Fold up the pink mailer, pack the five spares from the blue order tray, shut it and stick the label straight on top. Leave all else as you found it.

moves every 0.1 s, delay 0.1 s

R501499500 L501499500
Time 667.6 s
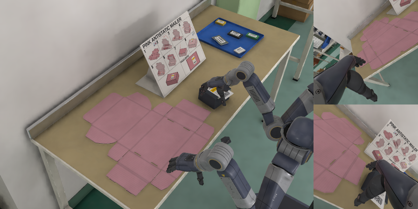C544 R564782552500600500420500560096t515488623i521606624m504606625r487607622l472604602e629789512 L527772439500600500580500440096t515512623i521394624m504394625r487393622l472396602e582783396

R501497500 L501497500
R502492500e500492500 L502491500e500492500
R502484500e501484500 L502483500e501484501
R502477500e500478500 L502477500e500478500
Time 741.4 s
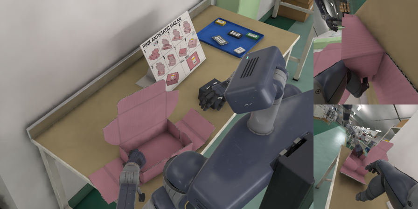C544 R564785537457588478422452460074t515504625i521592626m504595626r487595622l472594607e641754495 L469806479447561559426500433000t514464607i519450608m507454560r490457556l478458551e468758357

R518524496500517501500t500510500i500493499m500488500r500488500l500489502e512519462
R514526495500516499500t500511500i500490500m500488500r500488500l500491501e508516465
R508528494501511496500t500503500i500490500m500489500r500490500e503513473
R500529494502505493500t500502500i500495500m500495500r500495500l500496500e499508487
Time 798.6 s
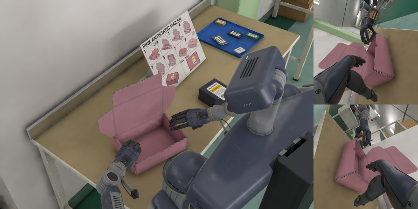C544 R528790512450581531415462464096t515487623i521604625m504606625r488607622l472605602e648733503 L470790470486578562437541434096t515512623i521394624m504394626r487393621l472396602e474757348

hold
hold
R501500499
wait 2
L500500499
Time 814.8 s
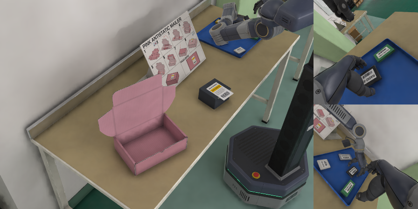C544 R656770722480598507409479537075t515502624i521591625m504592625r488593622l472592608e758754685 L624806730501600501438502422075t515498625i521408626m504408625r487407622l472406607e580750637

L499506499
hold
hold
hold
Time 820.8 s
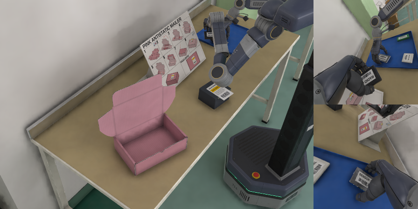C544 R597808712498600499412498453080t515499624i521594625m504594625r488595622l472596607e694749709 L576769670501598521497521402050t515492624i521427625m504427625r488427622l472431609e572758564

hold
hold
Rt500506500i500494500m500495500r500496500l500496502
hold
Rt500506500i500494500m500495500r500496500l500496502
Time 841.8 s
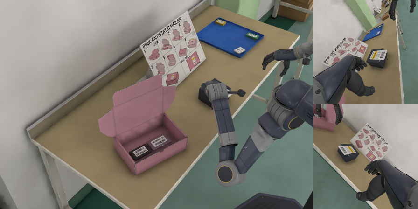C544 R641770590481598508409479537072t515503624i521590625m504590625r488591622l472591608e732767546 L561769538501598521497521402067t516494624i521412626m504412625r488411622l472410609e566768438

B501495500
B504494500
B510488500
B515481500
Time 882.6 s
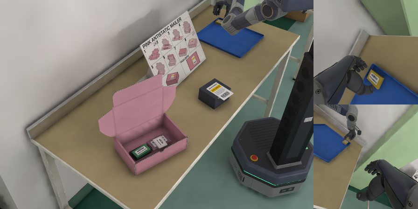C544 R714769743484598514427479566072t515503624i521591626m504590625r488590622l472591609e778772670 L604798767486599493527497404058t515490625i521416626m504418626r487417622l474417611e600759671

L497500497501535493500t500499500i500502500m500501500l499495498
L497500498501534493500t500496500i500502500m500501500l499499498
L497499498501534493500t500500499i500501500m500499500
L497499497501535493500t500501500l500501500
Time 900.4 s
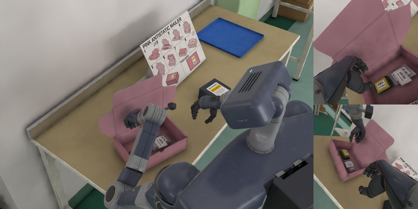C544 R544771510477597506407476527037t515520625i521572626m504573625r488573622l472575609e631771463 L482766498494599509555510417035t515479624i521429625m504428625r488429622l472427609e468756414

R489510513501482506500t500502500i500499500 L507436514507500504500t500499500i500501500m500501500e497465532
R489510512501483506500 L507435514507500504500t500493499i500504499m500503499e499462531
R489510512500483506500i500501500 L503440517506500504500t500502500i500498500m499500500
R489510512501483505500 L497448524506500504500
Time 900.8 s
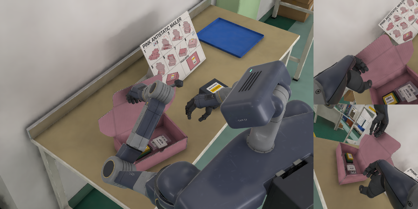C544 R538777516467594498406467498034t515522624i521571626m504571625r488572622l472574609e629767471 L484735507487597519554523419027t515473623i521432625m504431625r488429622l472427609e467740427

R488511512501483505500 L490465530506500504500t500503501m500499501
R488511513501482505500 L483486533505500503500
R488510513501482505500 L483499525503500502500
R488510512501483506500 L491502511
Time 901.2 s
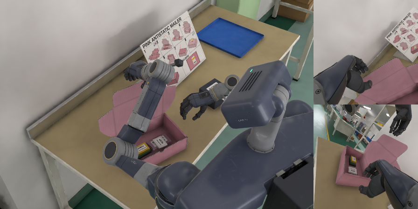C544 R532782522462592489412460473034t515522624i521571625m504571625r488572622l472574609e622762481 L479726520483595524553530420032t515476624i521430625m504429626r488429622l472427609e469732432

R488510512501483506500
R488511512501483505500
R488513508501486504500 L500500498501500500500
R489516503501491503500
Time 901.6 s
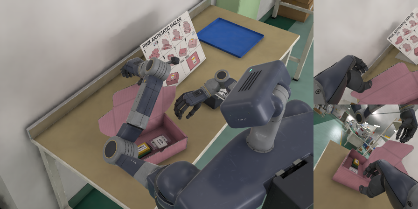C544 R527786526459589480424454454034t515522624i521571625m504571625r488572622l472574609e610755491 L478726521483595525553531421032t515476624i521430625m504429626r488429622l472427609e469733432

R492517499501495501500
R497514498 L500499498
R500511498
R500510498
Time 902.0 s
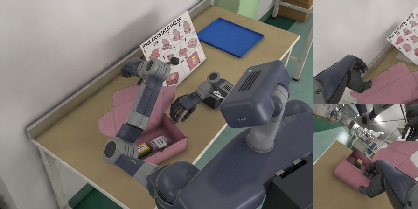C544 R525793526458588478428453449034t515522624i521572625m504571625r488572622l472574609e606755492 L478727521483595526553531421032t515476624i521430625m504429626r488429622l472427609e469733432

R499510498
R499510498
Ri500496500
hold
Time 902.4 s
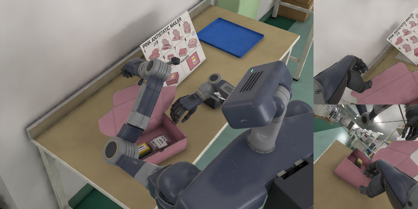C544 R525793527457587477429451449036t515522624i521575625m504571625r488572622l472574609e605755492 L478726521483595526553531421032t515476624i521430625m504429626r488429622l472427609e469733432

Ri500494500
hold
R498509497i500493500
L498499499
Ri500493500
Ri499493500
Ri499492500
hold
Ri500492499 L499502499t500495500i500503501m500505500r500504500l500505500
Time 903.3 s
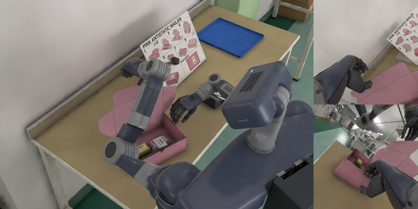C544 R525793527456587477429451449035t515522625i521573626m504571625r488572622l472574609e605755492 L478726521483595526553531421032t515476624i521430625m504429626r488429622l472427609e469733432

L499510499m500506500r500505500
Ri500492498 L499518498t500495500i500505500m500506500r500505500l501505500e497509494
L499521498t500495500i500507500m500506500r500505500l501505500
L499520499i500506500m500506500r500505500l500505500
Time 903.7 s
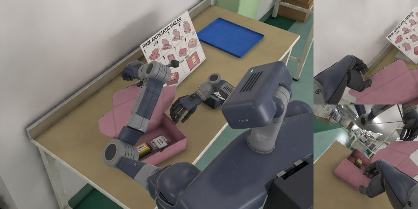C544 R525793526456587477429451449035t515522625i521572626m504571625r488572622l472574609e605755492 L478732520483595526553531421021t515471624i521434626m504436626r488434622l472433609e468736430

L499512500t500496500i500506500m500506500r500505500l500505500
Lt500496500i500507500m500506500r500505500l500505500
Ri499492499 Lt500496500i500506500m500506500r500505500l500505500
Lt499495500i500507500m500506500r500505500l500505500
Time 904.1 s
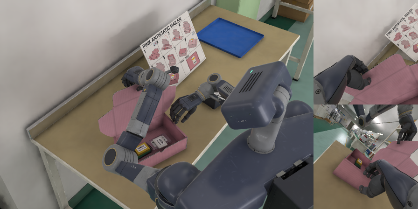C544 R525793526456587477429451449034t515522625i521572625m504571625r488572622l472574609e605755492 L478736520483595526553531421008t516466625i521442626m504444626r488441622l472439609e468738429

Lt500495500i500507500m500505500r500505500l500505500
Ri500491499 Lt500495499m500503499r500505500l500505500
Lt501487495i500508496m500504497r500508500l501501500
Lt503472487i499514493m500506496l501501500
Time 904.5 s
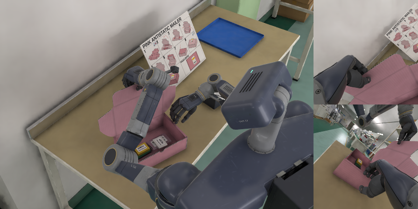C544 R525793526456587477429451449035t515522625i521572625m504571625r488572622l472574609e605755492 L478736520483595526553531421001t515465625i521448626m504449626r488447622l472445609e468738429

Lt505461479i498518490m501508495l501502499
Li498516491m501507496r501506497
Ri500490499 Lt505462480i498517491m501509496r501508496
hold
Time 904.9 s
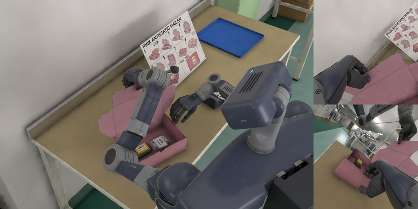C544 R525793526456587477429451449034t515522625i521572626m504571625r488572622l472574609e605755492 L478736520483595525552531420000t515462624i521450625m506450625r486449623l473445609e468738429

hold
Ri499490498 L500499499502500501500
L501500496508499505500r503509496
L503501493515499509500
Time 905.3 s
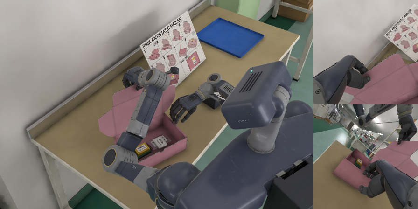C544 R525793526456587477429451449034t515522625i521572625m504571625r488572622l472574609e605755492 L478736520478592533550539423000t515462624i521450625m506450625r487449623l473445609e468740427

L503502492519499511500
L503503492520499512500
L504505492519499512500e499525476
L504507491519499511500e500524475
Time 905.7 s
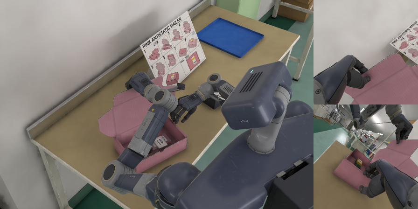C544 R525793526456587477429451449034t515522625i521571625m504571625r488572622l472574609e605755492 L480736517464577553542564436000t515462624i521450625m506450625r487449623l473443609e467752417

L504509491518499510500
L504511492516499510500t505463481r502510495l501504499
L503513493514499508500
L502515495511499506500
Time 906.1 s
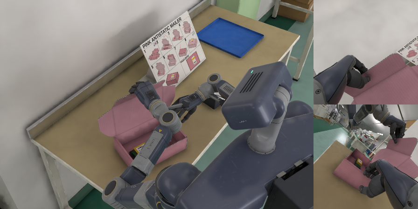C544 R525793526456587477429451449034t515522625i521571625m504571625r488572622l472574609e605755492 L483739514454554570529584454000t515462624i521450625m506449625r487449623l473444609e469761407

L501517497507499504500
L500518499504499502500r502511494l501503499
L499519500503499501500
L499519500502499500500
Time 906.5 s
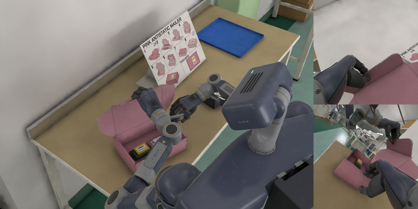C544 R525793526456587477429451449034t515522625i521571625m504571625r488572622l472574609e605755492 L483743512451546574525589461000t515461624i521449625m506449625r487450622l474447608e471765402

Ri501490499 Lt505465481m499510495l499500500
L498509501
hold
Ri500490498
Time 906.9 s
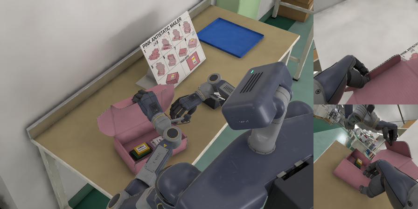C544 R524793526456587477429451449034t515522625i522571626m504571625r488572622l472574609e605755492 L483745512451546574525589461000t515462624i521450625m505449625r487450622l473447608e471766401

hold
L498506501t504472487i499513494m500507497r502508496
Ri499490498 L499511499498500497500t501490497i500505498m500502499r501503499
L500516498496500496500t500501500i500499500m500499500r500499500l500499500e501502497
L499518499495499496500t500502500i500498500m500498500r500498500l500498500e501501499
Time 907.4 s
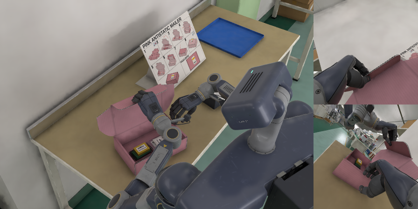C544 R524793526456587477429451449034t515522625i521571625m504571625r488572622l472574609e605755492 L484747512452548573526588460000t515463625i521448625m505448625r487449622l473446608e472767400

L498517501495499496500t500502499i500497500m500497500r500496500l500496500
L497517502495499497500t500503500i500497500m500497500r500496500l500495500
L497516503494500497500t500510499i500485500m500489499r500488499l498489501
L497516503494500496500t500516499i500480499m500481499r501479499l499488501
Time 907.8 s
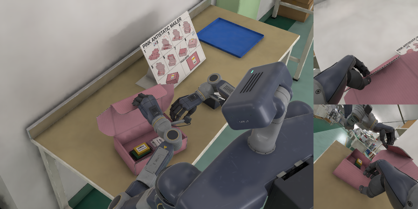C544 R525793526456587477429451449034t515522625i521571625m504571625r488572622l472574609e605755492 L484752512453553571529585456011t515468625i521443626m505442626r487444623l473442609e472767400

L496515503495499496500t500512499i500482497m499484498r501485499l500490501
L496514504495499497500t500504500i500488497m499489498l501492500
L496514504495500497500t500498501i500495498m499496499
L497513503496500498500i500502501m499500500r500502500
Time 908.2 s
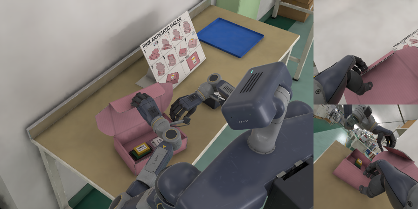C544 R524793526456587477429451449034t515522625i521571625m504571625r488572622l472574609e605755492 L483756513455559567532581451044t515480624i521422623m504421624r487425621l473428610e473768400

L498510502i500507502m500503501r500504500l500499500
L500501498t500499500i500507502m500505501r501505500
L502492494i500507501m500506501r501505500
L502487494m500506501r500502500e496496504
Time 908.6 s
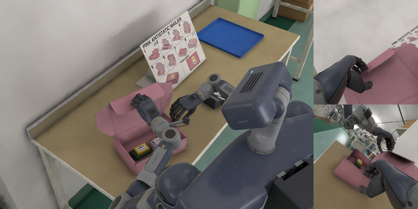C544 R524793526456587477429451449034t515522625i521571625m504571625r488572622l472574609e605755492 L484757512456560567533580449039t515478625i521426625m504423625r488428622l473427609e473768400

L501485496i500505500m500505500r500499500
L500486498
R502508500 L499487500m500501500r500499500
R510495504501501497500e509495502 L498488501i501501500
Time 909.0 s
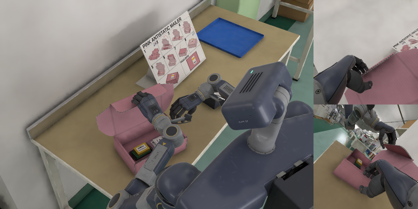C544 R525793526457587477429451449034t515522625i521571625m504571625r488572622l472574609e605755492 L484750511456561566534579449033t515478625i521431626m504429625r488428622l473427609e471766403

R518479510498504496500e516491504 L499487499500500499500
R521467514491512493500i500502501 L502483486500500496500
R520466513483519488500i500508502 L504479470500500493500i500498500
R516469513479523486500i500508501 L498480461499501489500e496505483
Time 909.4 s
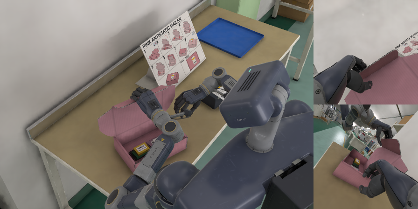C544 R532784532461588473419454463031t515522625i521565625m504571625r488572622l472574609e613752494 L485744507459563566537577449033t515478625i522431626m504429625r488428622l473427609e471766402

R512474513478524486500 L487485461499503484500i499498500e494505475
R508477514478525487500 L468495467499506477500e494509460
R506477515479527489500 L452502472500508471500e494509449
R501478515480527491500 L449504474501509470500e494504449
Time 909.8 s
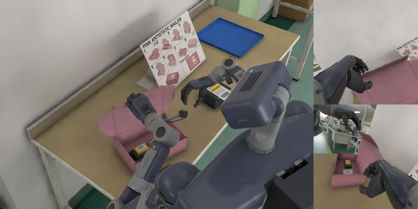C544 R537771539466583457406470516034t515522625i521571625m504571625r488572622l472574609e619748494 L474740491488573567557561444034t515478625i521429626m504429625r488428622l473427609e469769386

R497480514482526493500 L452504475501509471500
R493481514484526494500 L453506476500509472500
R490482515486528496500e508494501 L453507478499508472500e496496477
R486482516487529497500 L453510485497509474500e491492490
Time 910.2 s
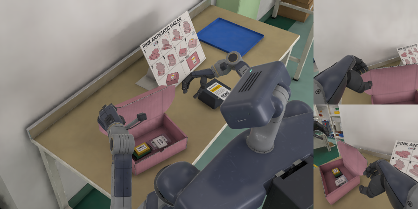C544 R534763544457577452416486553034t515522625i521571625m504571625r488572622l472574609e623746495 L457742482523570568568538438034t515478625i521429626m504429625r488428622l473427609e467768370

R482482517487530498500 L453516498494512477500
R482484515489527499500 L454521511490514482500
R489490508494515500500 L464525525486514491500
L474526533485513499500
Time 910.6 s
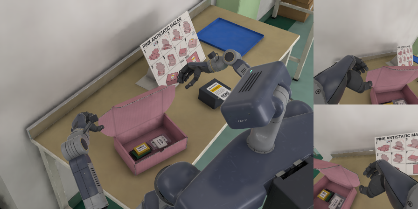C544 R526756551442571460443499582034t515522625i521571625m504571625r488572622l472574609e624743496 L437750482555565553563509423034t515478625i521429626m504429625r488428622l473426609e454756376

R502500499500501500500 L486516524490508501500
L497505509
L502501499
hold
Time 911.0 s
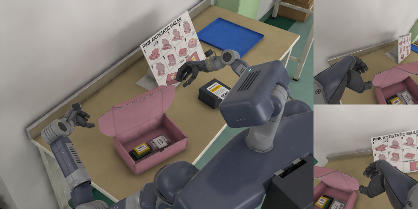C544 R526756552441571461445500583034t515522625i521571625m504571625r488572622l472574609e624743496 L432756490560570539555500416034t515478625i521429626m504429625r488428622l473426609e450750383

hold
hold
R499500500 L501501501
R499500500 L502501501
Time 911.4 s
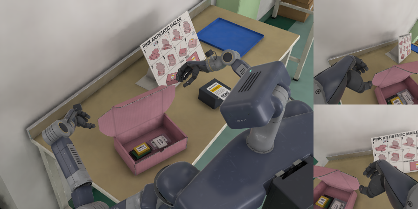C544 R526756552441571461445500583034t515522625i521571625m504571625r488572622l472574609e624743496 L432756490559571539555500417034t515478625i521429626m504429625r488428622l473427609e450750383

hold
hold
hold
R491504496506499503500t500506500i500496500m500495500r500494500l500495500 L508504506506501505500t500494500i500506500m500505500r500505500l500504500
